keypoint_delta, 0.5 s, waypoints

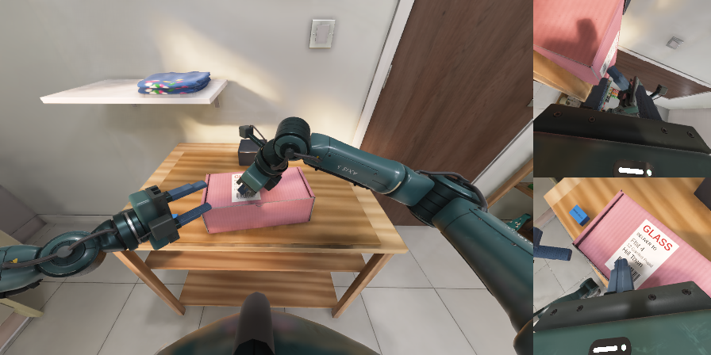R -61 316 346, -51 82 26, 45 0 89, 0. L -144 284 284, 70 11 70, -2 -99 17, 50. Base. Head -3 39. Camera 451, 0 63 78, 100 0 0

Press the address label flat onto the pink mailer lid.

R501515496499501499499501499 L500500500500501500500501500 B500500500
